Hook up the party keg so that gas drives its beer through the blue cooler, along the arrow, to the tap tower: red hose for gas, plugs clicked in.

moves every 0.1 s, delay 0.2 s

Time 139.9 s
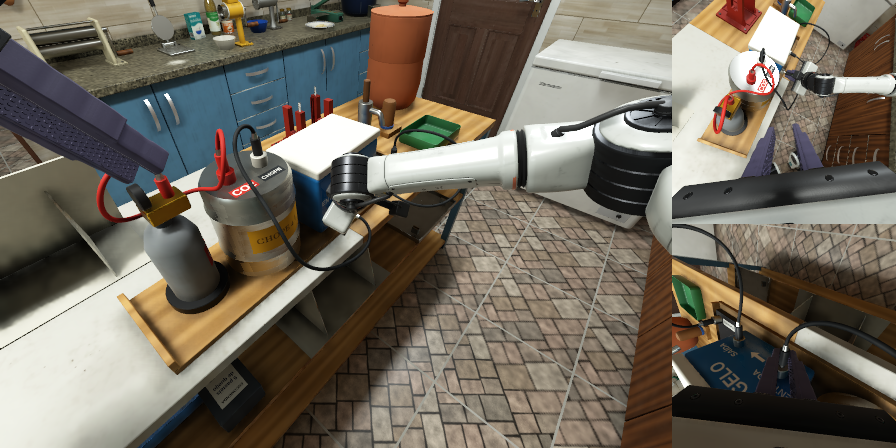C543 R508614380503579562450555433016e570534310 L454540313541585532591462483033e374519253 E495544

R493501506
R492501507
R491501508
R491501508
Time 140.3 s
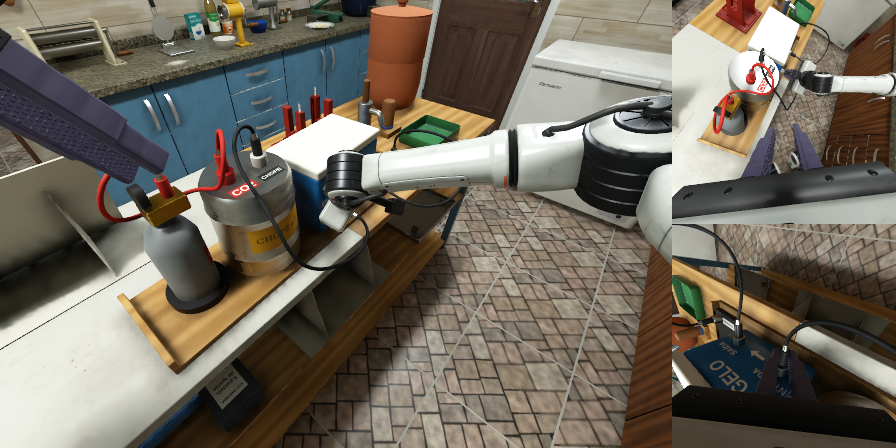C543 R507614381504579561450555433016e567535310 L454540313541585532591462483033e373519253 E495544

R490500509
R499501501500500500500
R500501501501499501500
hold
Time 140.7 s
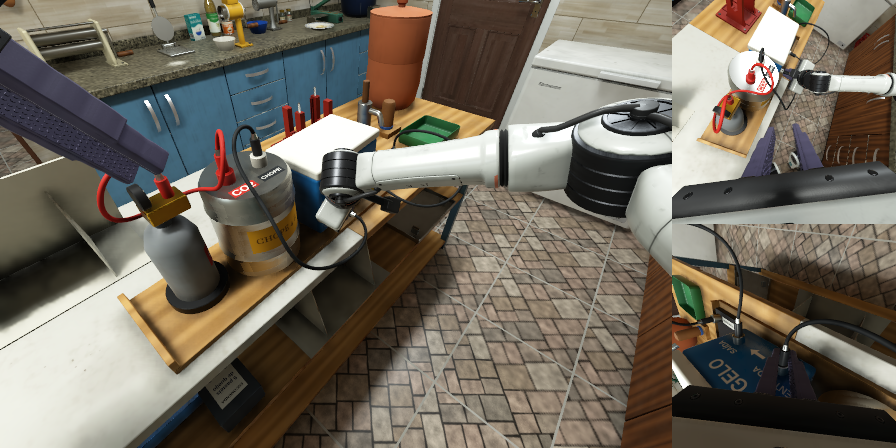C543 R506614381505580560450554433017e566535310 L454540313541585532591462483033e373520253 E495544

hold
hold
hold
R501500501501499501500
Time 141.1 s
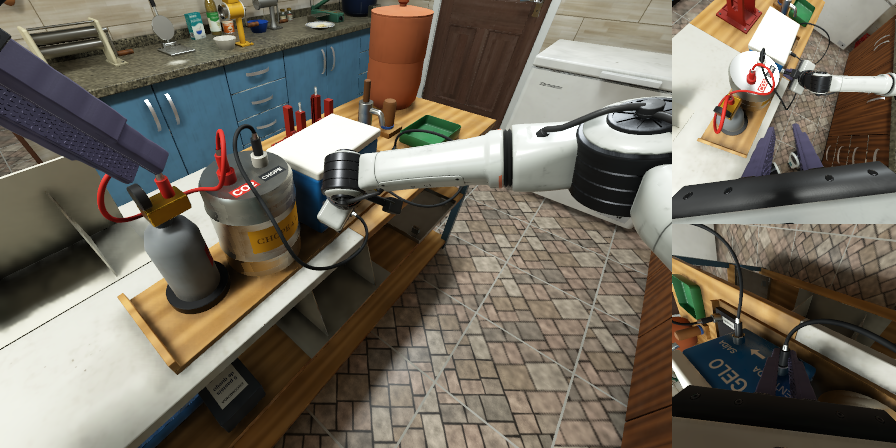C543 R507614381504579561450555433017e567535310 L454540313541585532591462483033e374519253 E495544

R501500500
R502500498
R503500498
hold
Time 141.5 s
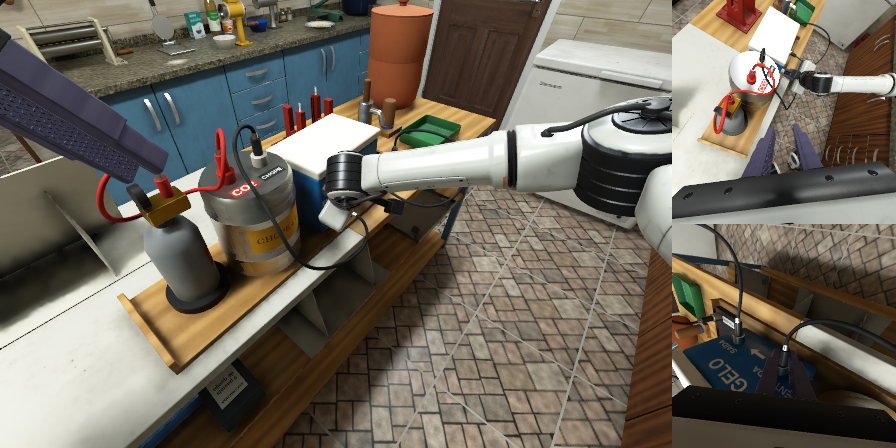C543 R507614381503579562450555433017e569534309 L454540313541585532591462483033e374519253 E495544

R504500497
L501500500
hold
hold
